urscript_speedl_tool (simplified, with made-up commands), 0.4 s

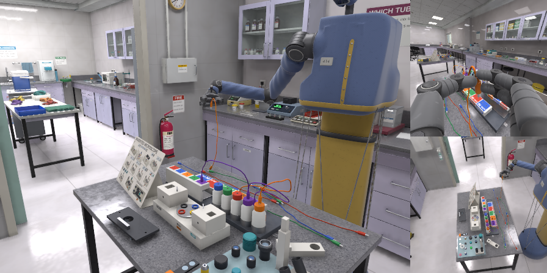R 35 261 1693, -1 3 -100, -100 2 1, 1, tips 0 -15 158, 15 4 160, -15 14 162. Base. Camera 690, 0 27 96, 100 1 0

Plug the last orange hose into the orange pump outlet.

speedl(in_tool([-0.030, -0.131, 0.195, 0.02, -0.01, 0.01]), a=5)
rq_move(255)
set_thumb([0.000, 0.000, 0.000])
set_index([0.000, 0.000, 0.000])
set_middle([0.000, 0.000, 0.000])
set_base([0.000, 0.000, 0.000])
